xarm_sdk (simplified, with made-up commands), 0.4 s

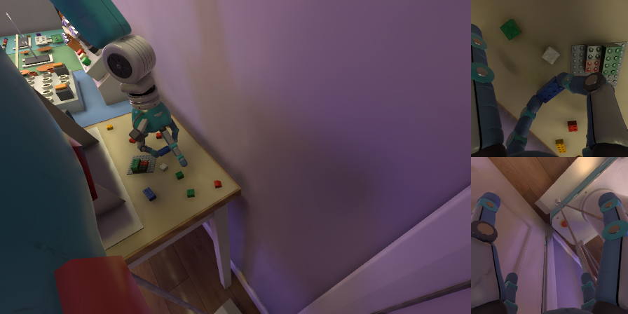R 122 -222 671, -1 0 -100, 0 100 0, 126, tips 0 -73 123, 72 0 123, 0 72 123, -72 0 123. L 255 460 840, 0 -5 -100, -100 -8 0, 28, tips 0 20 123, 87 0 116, 0 -21 123, -88 0 116. Base. Head 47 45. Camera 131 60 1188, 48 52 -71, 73 -68 0
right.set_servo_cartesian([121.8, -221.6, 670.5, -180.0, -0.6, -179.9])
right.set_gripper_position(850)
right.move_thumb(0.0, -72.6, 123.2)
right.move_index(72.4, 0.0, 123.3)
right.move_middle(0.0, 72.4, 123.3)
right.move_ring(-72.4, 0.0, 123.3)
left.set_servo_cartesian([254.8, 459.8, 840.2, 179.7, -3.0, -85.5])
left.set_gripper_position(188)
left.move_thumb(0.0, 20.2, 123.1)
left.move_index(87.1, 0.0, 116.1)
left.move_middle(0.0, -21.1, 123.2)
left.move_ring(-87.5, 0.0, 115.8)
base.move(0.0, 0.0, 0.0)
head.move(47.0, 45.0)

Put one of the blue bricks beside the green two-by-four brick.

right.set_servo_cartesian([121.6, -221.6, 670.5, -180.0, -0.6, -179.9])
right.move_ring(-72.3, 0.0, 123.3)
left.set_servo_cartesian([212.3, 464.5, 844.8, 179.8, -2.9, -52.4])
left.set_gripper_position(91)
left.move_thumb(0.0, 15.2, 121.4)
left.move_index(89.1, 0.0, 115.1)
left.move_middle(0.0, -13.4, 120.3)
left.move_ring(-89.3, 0.0, 114.8)
base.move(0.2, 0.0, 0.0)
head.move(46.9, 44.9)
